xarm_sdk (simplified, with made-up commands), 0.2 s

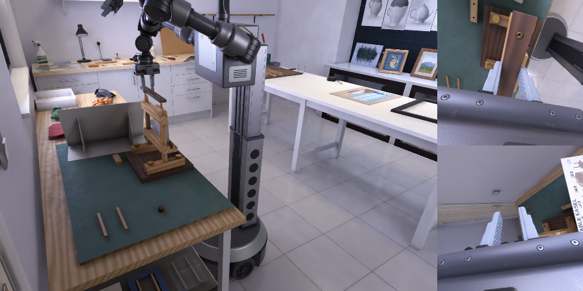R 553 -283 714, 60 62 -51, -1 -63 -78, 30. L 432 -10 383, 0 0 -100, -99 -10 0, 29. Base. Camera 712 1338 736, -39 -81 -43, -90 43 1
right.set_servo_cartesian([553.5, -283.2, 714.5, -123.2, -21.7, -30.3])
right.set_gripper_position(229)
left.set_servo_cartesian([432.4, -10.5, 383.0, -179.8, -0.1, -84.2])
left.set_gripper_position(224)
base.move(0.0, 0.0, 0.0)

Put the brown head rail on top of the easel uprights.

right.set_servo_cartesian([553.5, -282.6, 714.6, -123.2, -21.7, -30.3])
left.set_servo_cartesian([433.1, -9.8, 376.8, -179.8, -0.1, -84.2])
left.set_gripper_position(0)
